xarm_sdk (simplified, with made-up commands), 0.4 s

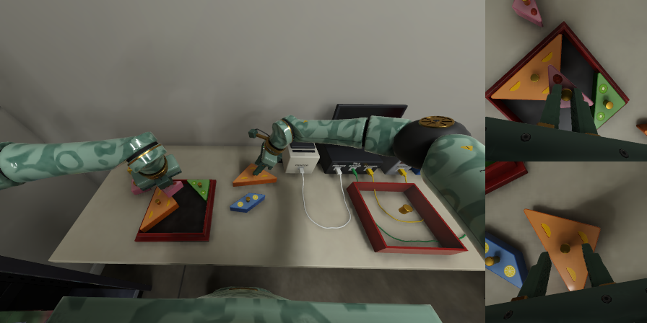R 537 -50 927, 6 36 -93, 99 -17 0, 44. L 420 258 981, 25 18 -95, 60 -80 0, 15. Base. Head 1 49. Camera 127 2 1427, 66 1 -75, 2 -100 0
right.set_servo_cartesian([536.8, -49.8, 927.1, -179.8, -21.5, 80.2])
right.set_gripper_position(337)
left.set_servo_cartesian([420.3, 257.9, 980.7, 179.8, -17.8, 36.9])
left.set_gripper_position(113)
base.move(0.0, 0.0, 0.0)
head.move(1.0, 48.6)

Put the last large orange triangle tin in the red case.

right.set_servo_cartesian([537.2, -50.1, 927.3, -179.9, -21.5, 80.1])
left.set_servo_cartesian([429.0, 243.5, 964.1, 179.5, -18.2, 32.9])
left.set_gripper_position(0)
base.move(0.0, -0.1, 0.0)
head.move(0.8, 48.5)
